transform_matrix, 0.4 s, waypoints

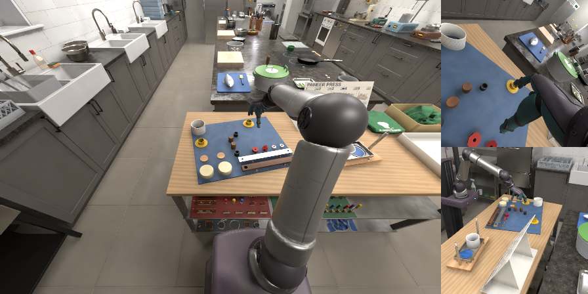R 667 -32 1018, 0 0 -100, 97 23 0, 96, tips 14 -9 124, 24 102 125, 6 103 126, -10 40 66, -21 39 60. Base. Head 0 48. Camera 21 153 1510, 67 0 -74, 0 -100 0
matrix: -0.234 0.972 -0.002 0.667 0.972 0.234 -0.003 -0.032 -0.003 -0.002 -1.000 1.018; gripper: 0.096; thumb: 0.014 -0.009 0.124; index: 0.024 0.102 0.125; middle: 0.006 0.103 0.126; ring: -0.010 0.040 0.066; little: -0.021 0.039 0.060
base: 0.000 0.000 0.000
head: -0.002 0.836

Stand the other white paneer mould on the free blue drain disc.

matrix: -0.316 0.949 0.000 0.710 0.949 0.316 -0.001 0.131 -0.001 0.000 -1.000 0.997; ring: -0.010 0.040 0.065
